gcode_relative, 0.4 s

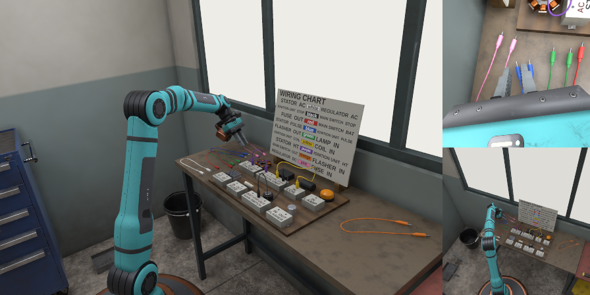R 791 -164 62, -13 -55 -82, -97 23 0, 20. Base. Camera -547 -692 658, 83 40 -39, 40 -91 -10

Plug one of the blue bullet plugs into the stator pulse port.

G91 G1 X-0.1 Y0.0 Z-30.8 A-0.5 B0.2 C0.0 S20.1
